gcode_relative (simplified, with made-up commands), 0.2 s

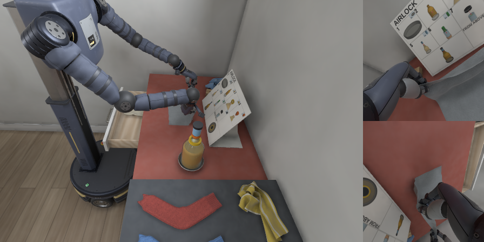R 621 1 868, 52 67 -52, -69 -3 -73, 0, tips 15 43 124, 22 51 126, 4 47 125, -13 47 121, -27 49 109. L 612 228 869, 13 1 -99, -99 -4 -13, 0, tips 15 -41 125, 21 -51 126, 4 -50 126, -13 -47 122, -28 -49 109. Base. Camera 492 -847 1572, 5 73 -69, 100 1 8

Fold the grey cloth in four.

T1 G91 G1 X6.7 Y1.0 Z-8.1 A-0.2 B0.9 C0.0 S0.0
T2 G91 G1 X7.1 Y0.2 Z-7.8 A0.0 B1.4 C0.0 S0.0
